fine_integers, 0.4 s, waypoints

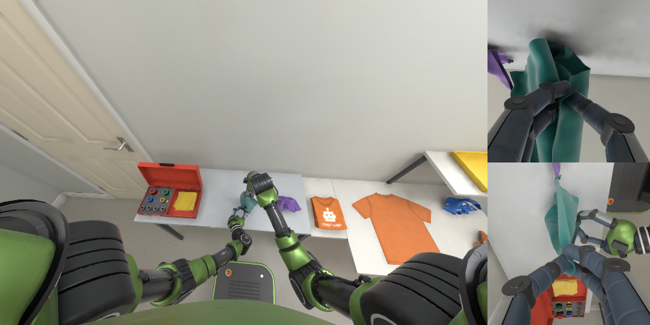R 482 17 262, 0 21 -98, -100 -8 -1, 0, tips 0 -4 145, 12 3 147, -12 3 147. L 463 46 77, 88 -21 -42, 23 97 -1, 0, tips 0 5 147, 12 -6 148, -12 -4 147. Base. Camera 106 6 1036, 59 5 -81, 8 -100 0
48226,1699,26168,-21935,20236,2160,0,0,-428,14547,1151,255,14715,-1152,340,14737,46269,4600,7690,2270,19980,-1519,0,0,542,14692,1151,-623,14822,-1152,-441,14718,0,0,0

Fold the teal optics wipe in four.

48051,1527,26203,-21956,20259,2213,0,0,1717,13327,1152,-1551,13761,-1151,-1485,13775,46081,4871,8008,2514,20130,-1534,21,0,-1996,13219,1152,1553,13731,-1151,1413,13747,0,17,0
